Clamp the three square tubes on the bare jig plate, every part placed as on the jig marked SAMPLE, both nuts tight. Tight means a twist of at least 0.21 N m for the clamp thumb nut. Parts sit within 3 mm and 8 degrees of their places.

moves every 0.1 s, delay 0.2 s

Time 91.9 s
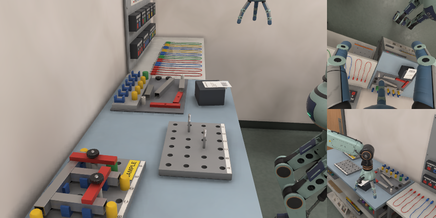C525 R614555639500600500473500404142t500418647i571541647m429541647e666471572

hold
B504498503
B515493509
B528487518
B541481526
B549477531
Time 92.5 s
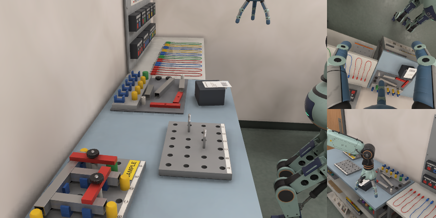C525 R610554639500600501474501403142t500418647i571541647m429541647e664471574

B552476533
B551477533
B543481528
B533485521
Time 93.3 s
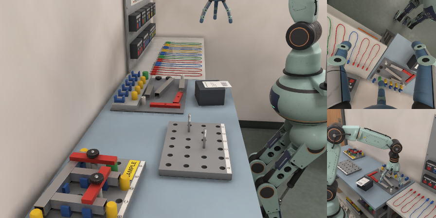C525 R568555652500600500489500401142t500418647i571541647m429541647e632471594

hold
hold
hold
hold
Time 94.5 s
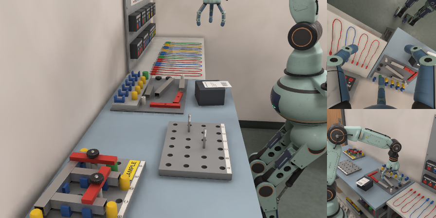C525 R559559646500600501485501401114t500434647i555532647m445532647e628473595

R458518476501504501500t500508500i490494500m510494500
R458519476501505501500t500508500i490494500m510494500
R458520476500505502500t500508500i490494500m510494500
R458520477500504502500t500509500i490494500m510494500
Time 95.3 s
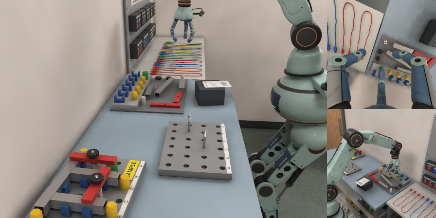C525 R523575626499600504472504404062t500454647i531518647m469518647e604484598

R459522477500504502500t500512500i496498500m504498500
R460523478501504502500t500502500i496498499m504498499
R460524478501504501500t500509497i486492494m514492494
R459525477500505501500t500503499i497498499m503498499
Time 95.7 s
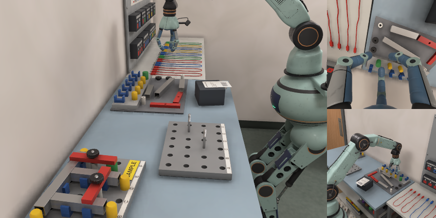C525 R505584616498600505466503406041t500469647i523513647m477513647e590495596

R460526478500505502500t500511497i491495496m509495496
R462528479501504502500t500501502i507504503m493504503
R467527482501503502500t500500502
R473526486500503502500
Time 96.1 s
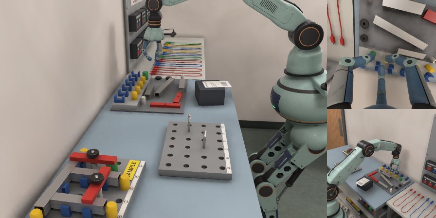C525 R488595606497600506459504409022t500476645i514508644m486508644e576512593

R482522491
R489519494500501501500
R494513497
R497508499
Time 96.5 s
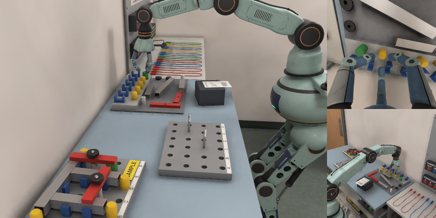C525 R478606600496600506456504410035t500474647i522513647m478513647e567529590

R499503500
R500502500
hold
hold
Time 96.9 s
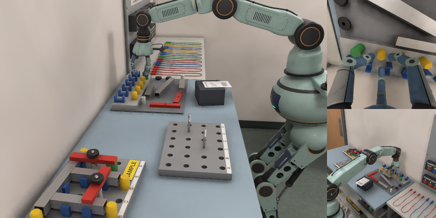C525 R477609600496600507456504410035t500474647i522513647m478513647e565533590

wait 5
R500503502
R500506503
R500510502
R500511501
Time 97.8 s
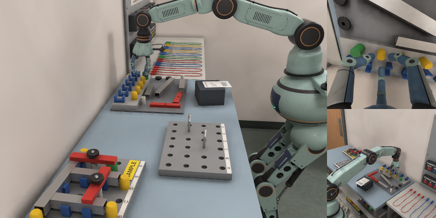C525 R477609600495600507456504410035t500474647i522513647m478513647e565533590

R499511500
R499509500
R500507500
R501504500
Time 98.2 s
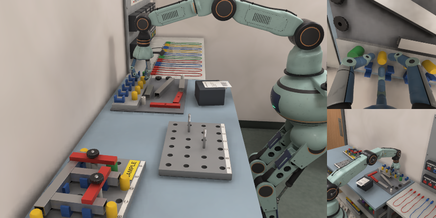C525 R476614601496600507456504410035t500474647i522513647m478513647e564535590

R500502500
hold
hold
hold
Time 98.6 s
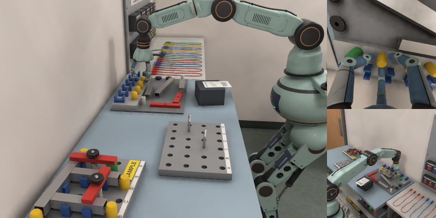C525 R476616601495600507456504410035t500474647i522513647m478513647e564536590

Rt500506500i496497500m505497500
hold
Rt500506500i495497500m505497500
Rt500506500i495498500m505497500
Rt500506500i495498500m505497500
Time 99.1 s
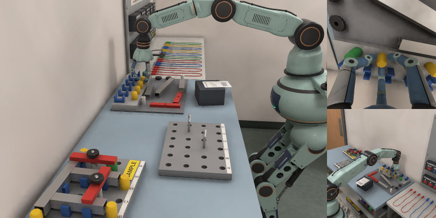C525 R476616601495600507456504410028t500479647i520511647m481511647e564536590

Rt500502499i498499499m502499499
Rt500507496i491495495m508495495
Rt500513493i484491491m515491491
Rt500516492i480488488m520489488
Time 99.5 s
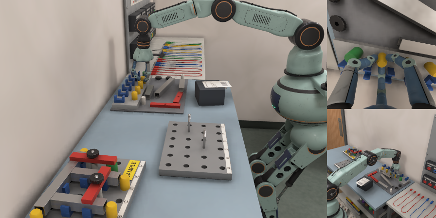C525 R476616601495600507456504410022t500482648i517510648m484510648e564536590

Ri481488489m519489489
R500498500
R500496500
R500493500
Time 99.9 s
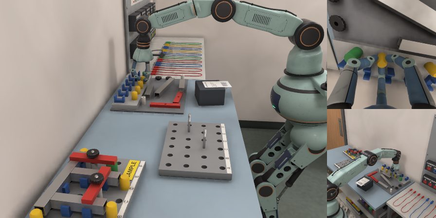C525 R476616601495600507456504410019t500483646i516509646m485509646e564536590

R500490500
R501485498
R502480496
R504478488500501500500
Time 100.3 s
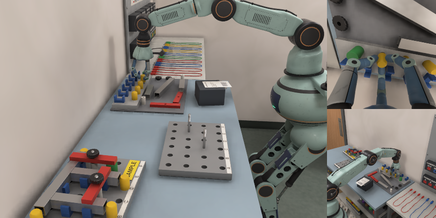C525 R476613601495600507456504410019t500483646i516509646m485509646e565535590

R508478477
R511479466500502499500
R514482458500502499500
R516485451500502500500
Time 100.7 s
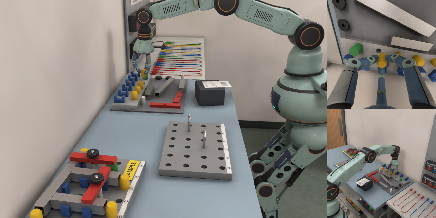C525 R478604595495600506455504411019t500483646i516509646m485509646e567528587

R518488449500502500500
R518491448499502500500
R517494449499503500500
R517495449500503499500
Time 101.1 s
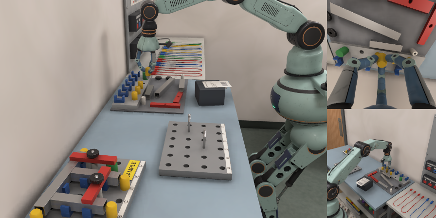C525 R485598575496600507452504412019t500483646i516509646m485509646e572517578

R517497449500502499500
R517498448500502500500
R517499449500502500500
R517501450500502499500
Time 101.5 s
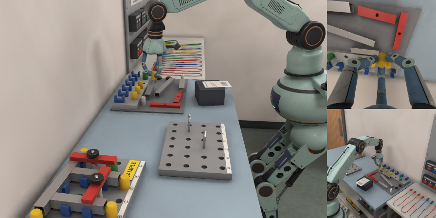C525 R492596553496600507449504414019t500483646i516509646m485509646e577512568

R517503449499502499500
R517505448499502500500
R517506448500503500500
R517507450500503500500i482487489m518490490
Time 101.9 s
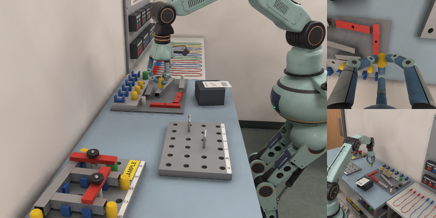C525 R499596530497600507446504416019t500483646i516509646m485509646e579512558

R517510450
R515513454499502500500
R513516460
R510516470500501500500
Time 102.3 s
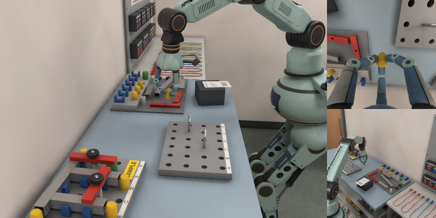C525 R507599508497600508443504418019t500483646i516509646m485509646e582516546

R507516480
R504513489
R502510495
R500506498
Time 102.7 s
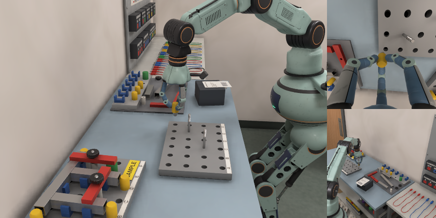C525 R511606494497600508441505419019t500483646i516509646m486509646e582523538

R500503500
hold
hold
hold
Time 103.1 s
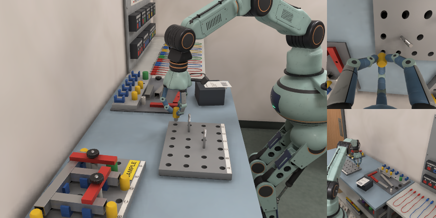C525 R512609493497600508441504419019t500483646i516509646m486509646e582525537

hold
R499503500497501499500
R497506500495501498500
R497507501496501498500
R499506500
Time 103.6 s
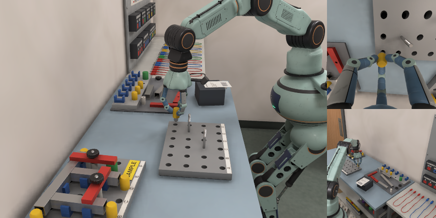C525 R512610493497600506441503419019t500483646i516509646m486509646e582525538

R500507500499500500500
R500507500
R500508500
R500508500
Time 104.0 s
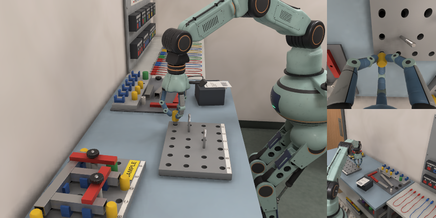C525 R511613493499600502441501420019t500483646i516509646m486509646e580526539

R500507500
R500505500
hold
hold
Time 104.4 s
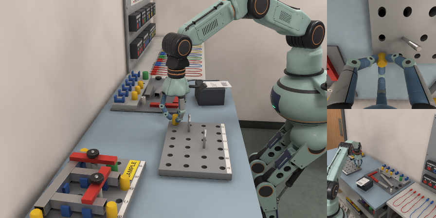C525 R511616493499600502441501420019t500483646i516509646m486509646e580527539

hold
Rt500508497i490494495m509495496
Rt500500499i499500500m501500500
Rt500498500i502501500m498501500
R500501500t500496500i503502500m497502500
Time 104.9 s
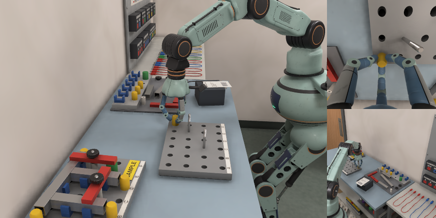C525 R511617493499600502441501420019t500483647i516509647m486509646e580527539

Ri503501500m497502500
Ri502501500m498501500
Rt500498500m498501500
hold
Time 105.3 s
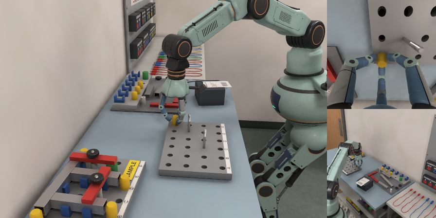C525 R511617493499600502441501420027t500479647i520511647m482511647e580528539

R500498500
R500494500m499500500
R500489501
R500482502
R501478509
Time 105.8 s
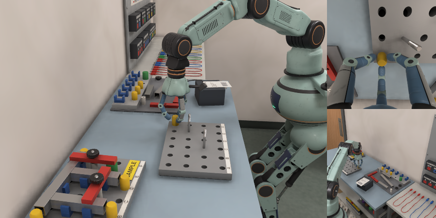C525 R511616493499600502441501420030t500477647i520511647m481512647e580527539

R503478522
R504480535
R505483545
R505487550
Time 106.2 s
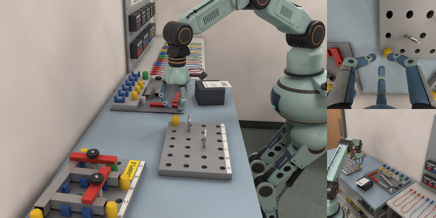C525 R512607499499600502441501420030t500477647i520511647m480512647e582519542

R506490552
R506493551
R506494552
R506496552500500499500
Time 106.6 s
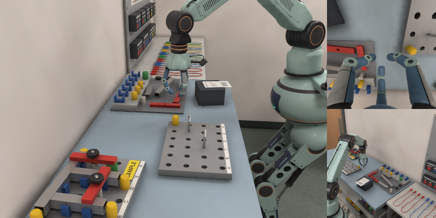C525 R514601521499600501441500420030t500477647i520511647m480512647e586505554

R505497552
R505498552500500500500
R506499552
R506500551
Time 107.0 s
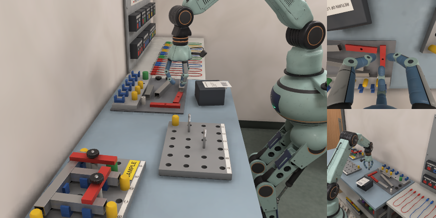C525 R517600543499600501441500419030t500477647i520511647m480512647e589497566

R505500552
R505501552500501499500
R506502551
R506504551500500500500
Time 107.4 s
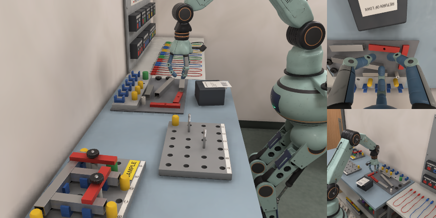C525 R519600566499600500441500420030t500477647i520511647m480512647e593492576

R506504552
R505506551
R505507552
R505509551500500500500
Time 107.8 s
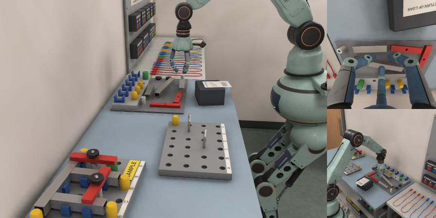C525 R522601589499600500440499420030t500477647i520511647m480512647e594490586

R506511551
R505514546
R504516540
R503516529
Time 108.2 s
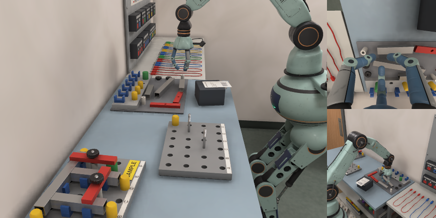C525 R525606611499600499440499420030t500477647i520511647m480512647e594491595

R502515520
R501514511
R500510504
R500506501
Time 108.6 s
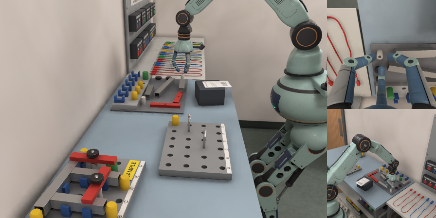C525 R526612622499600499441499420030t500477647i520511647m480512647e591495601

R500503500500500500500
hold
hold
hold
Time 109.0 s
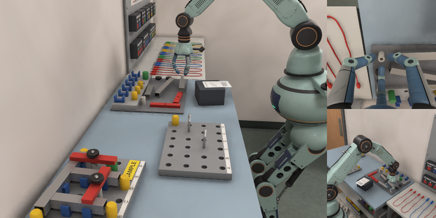C525 R526615623499600499441499420030t500477647i520511647m480512647e590496602

hold
R499503500
R498506500
R499507500500500499500
R500508500
R500508500
R500506500
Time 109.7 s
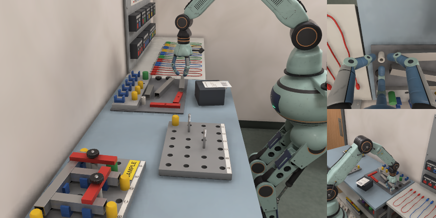C525 R525617623500600499440499420030t500477647i520511647m480512647e588498602

R500504500
hold
hold
hold
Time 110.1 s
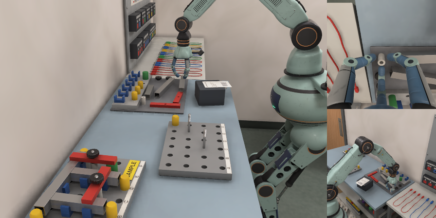C525 R525620623500600499441499420030t500477647i520511647m480512647e587499603

Rt500505500i495498500m504497500
hold
Rt500505500i495497500m504497500
Rt500505500i495497500m505498500
Rt500505500i495497500m505498500
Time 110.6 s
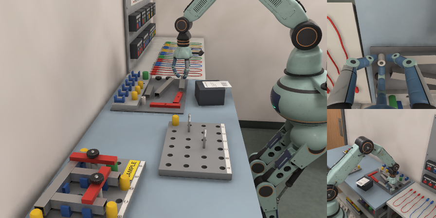C525 R525620623500600499441499420022t500481647i517510647m483509647e587499603

Rt500505500i495497500m505498500
Rt500502499i497498498m502498499
R500501500t500505497i493496496m506496496
Rt500507496i491495494m509494494
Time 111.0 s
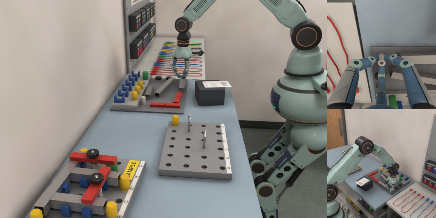C525 R525620623500600499441499420015t500485648i513508648m487508648e587499603

Rm509495495
R500499500m508496496
R500496500
R500493500i493495496
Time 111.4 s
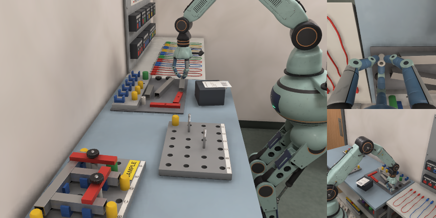C525 R525620623500600499441499420013t500486647i512507646m487507646e587499603

R500489499
R500486494
R500484488500499500500
R500484480500498500500
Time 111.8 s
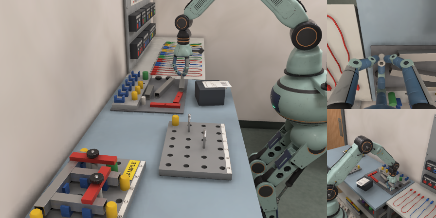C525 R525616622500600499440499420013t500486647i512507646m487507646e588498602

R499483471500498500500
R499484462500497500500
R499484453500497500500
R499486449500497500500
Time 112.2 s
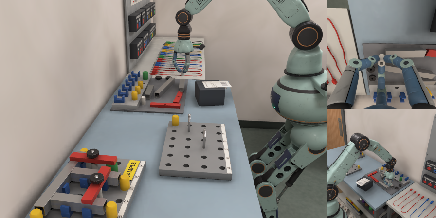C525 R525609612500600500443499418013t500486647i512507646m487507646e591494598

R499487446499496500500
R499489446499496500500
R499491448499496499500
R499492446499496500500
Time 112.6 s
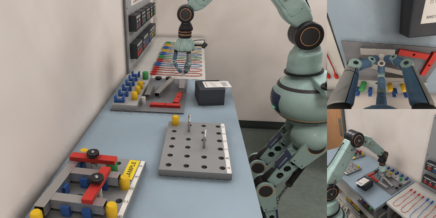C525 R525603590499600500447499415013t500486647i512507646m487507646e595489588

R499493446500496500500
R499493446500496500500
R499494447499496500500
R499495446499496500500
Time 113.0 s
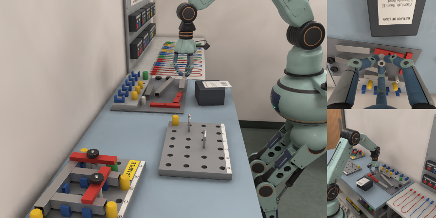C525 R524600566500600500452500412013t500486647i512507646m487507646e596489579

R499496446499496500500
R499496446499496500500
R498496446499497500500
R499496445499497500500
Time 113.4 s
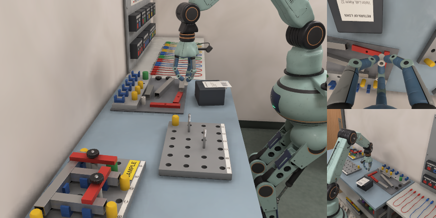C525 R523597543500600500458500409013t500486647i512507646m487507646e595491570

R499497447500496500500m509497496
R499498446500496500500
R499498446499496500500
R499499446499496500500
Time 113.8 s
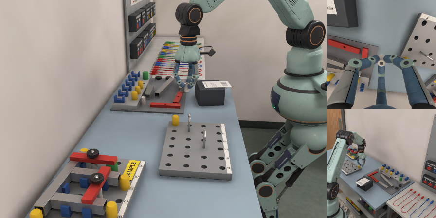C525 R523596519500600500463500407013t500486646i513507646m487507646e592496559

R498499446499496500500
R498500449499496500500
R499501456499497500500
R500502464500498501500
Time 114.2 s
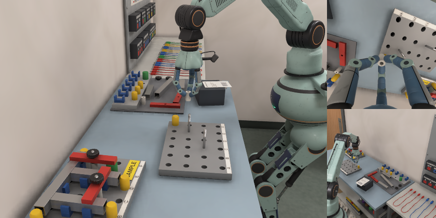C525 R522595495500600500468500405013t500486646i513507646m487508646e589506546

R500502472500498501500
R499502481
R499503490499499500500
R499503496
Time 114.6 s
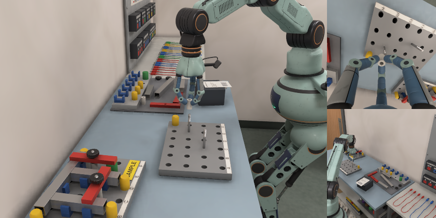C525 R522596481500600500471500404013t500486646i513507646m487508646e588516536

R500502499
hold
hold
Ri493495497m508495496
